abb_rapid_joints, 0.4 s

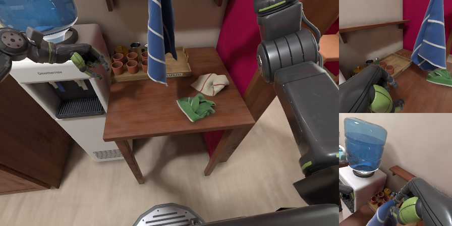R joints 90 14 -27 72 59 -95 27, 590 -60 437, 5 41 -91, 92 33 20, 0, tips 14 41 123, 17 51 124, 6 45 63, -10 43 56, -22 42 51. L joints 69 46 -56 79 108 -60 0, 573 157 189, -19 -56 -81, -85 51 -15, 16, tips 15 -25 124, 15 -68 126, 7 -44 74, -10 -40 66, -21 -39 60. Torso joints 372. Base. Head -8 52. Camera 98 -9 533, 61 -9 -79, -14 -99 0
T_ROB_R: MoveAbsJ [89.8,13.6,-27.1,72.2,59.5,-94.8,26.7], vmax, fine, tool0;
T_ROB_R: g_MoveTo 0.0;
T_ROB_R: Set_thumb [14.2,40.9,122.7];
T_ROB_R: Set_index [16.8,51.3,124.2];
T_ROB_R: Set_middle [6.2,45.1,62.6];
T_ROB_R: Set_ring [-10.1,42.7,55.7];
T_ROB_R: Set_little [-21.9,41.7,51.0];
T_ROB_L: MoveAbsJ [69.2,46.1,-56.5,79.0,107.9,-60.2,-0.3], vmax, fine, tool0;
T_ROB_L: g_MoveTo 15.8;
T_ROB_L: Set_thumb [15.1,-25.2,124.4];
T_ROB_L: Set_index [15.3,-68.1,125.9];
T_ROB_L: Set_middle [6.6,-43.9,74.4];
T_ROB_L: Set_ring [-9.7,-40.1,66.0];
T_ROB_L: Set_little [-21.0,-39.0,59.9];
Set_torso [372.0];
Set_base [0.0,0.0,0.0];
Set_head [-8.0,52.0];

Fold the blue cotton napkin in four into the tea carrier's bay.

T_ROB_R: Set_thumb [16.6,53.3,118.5];
T_ROB_R: Set_index [18.8,39.3,118.7];
T_ROB_R: Set_middle [6.1,44.8,63.1];
T_ROB_R: Set_ring [-10.6,42.3,55.9];
T_ROB_R: Set_little [-21.6,41.6,51.1];
T_ROB_L: Set_thumb [15.4,-25.8,124.5];
T_ROB_L: Set_index [15.3,-68.3,125.9];
T_ROB_L: Set_ring [-9.8,-39.8,66.1];
T_ROB_L: Set_little [-20.7,-39.0,60.0];
Set_base [0.1,0.0,0.0];
Set_head [-8.1,52.0];
